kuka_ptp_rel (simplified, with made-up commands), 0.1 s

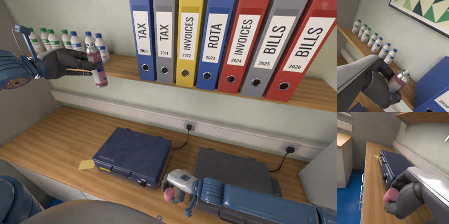R joints 54 28 -101 114 -152 35 -132, 423 162 131, -16 26 -95, 48 87 15, 43, tips 23 32 177, 30 97 179, 6 97 178, -17 90 173, -39 93 155. L joints 83 119 -76 135 -129 29 -54, 569 570 692, 78 -51 -36, -55 -83 -1, 45, tips 21 -27 177, 29 -92 178, 6 -94 177, -18 -92 172, -39 -90 155. Torso joints 698. Head 24 39. Camera 134 40 923, 71 31 -63, 41 -91 0

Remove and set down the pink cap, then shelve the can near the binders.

R: PTP_REL {A1 -1.05, A2 -0.63, A3 -0.32, A4 -1.97, A5 -0.89, A6 -1.00, A7 -0.38}
R: GRIP(28.6)
L: PTP_REL {A1 0.83, A2 -0.30, A3 0.29, A4 0.35, A5 -1.01, A6 1.62, A7 1.66}
L: GRIP(29.6)
